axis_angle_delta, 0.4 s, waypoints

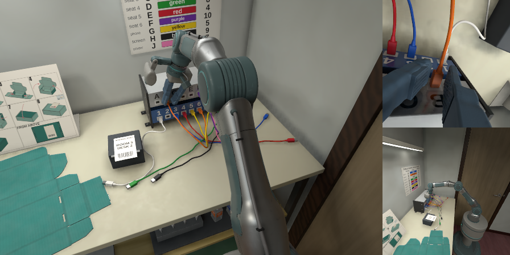R 717 104 145, 7 34 -94, -14 94 32, 22. Base. Camera -94 175 724, 73 -15 -67, -22 -97 -2

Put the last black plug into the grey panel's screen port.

position: -2.7 -0.2 3.8; rotation: -0.09 -0.01 1.00 9.9; gripper: 3.8
base: 0.0 0.0 0.0
